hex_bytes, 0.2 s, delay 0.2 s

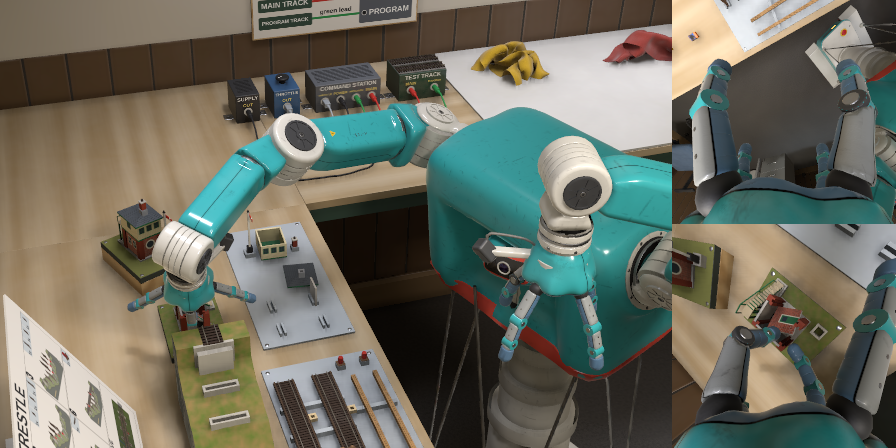R -226 1041 1316, -6 86 50, 11 50 -86, 16, tips 0 -15 123, 96 0 109, 0 15 123, -95 0 110. L 262 786 954, 0 100 0, -60 0 80, 126, tips 0 73 123, 73 0 123, 0 -73 123, -73 0 123. Base. Camera 1919, 0 56 83, 100 -1 0

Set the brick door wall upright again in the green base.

7F9816841800800800DEC800800800800800800800800800800800800800800800800800800000800800800800800800800800800800800800800800800
